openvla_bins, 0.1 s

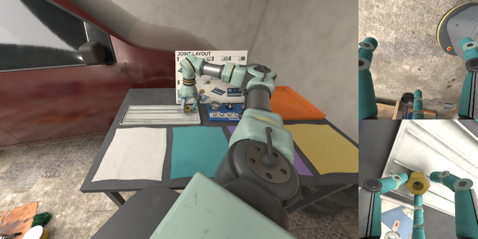R 45 -65 747, -1 74 67, -100 0 -2, 45, tips 0 -30 147, 28 16 147, -26 15 147. L -488 364 61, 0 74 67, 62 -53 58, 142, tips 0 82 147, 71 -41 147, -71 -41 147. Base. Head -52 42. Camera 483, 0 -74 -67

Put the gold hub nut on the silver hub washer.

128 128 128 128 128 128 65 128 131 128 125 126 128 130 127 128 128 128 128 128 128 128 255 128 128 128 128 128 128 128 128 128 128 128 128 128 128
